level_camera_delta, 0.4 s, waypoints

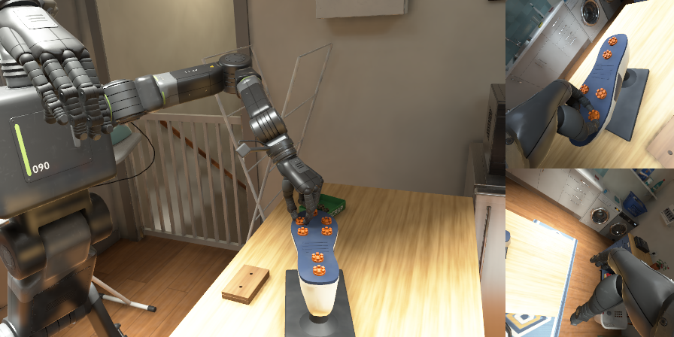R -230 121 527, 0 100 0, 78 0 -62, 96, tips 15 -12 123, 21 106 124, 4 106 125, -13 107 122, -28 104 102. L 81 463 891, 0 100 1, -70 0 72, 8, tips 15 -31 124, 16 -63 125, 7 -45 63, -10 -43 56, -22 -41 51. Base. Camera 1480, -2 35 94, 100 6 0

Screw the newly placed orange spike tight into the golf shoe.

R500500500t500500500 L500501500500561500492t501488497i501510497m500500500r500500500l500500500 B500500500
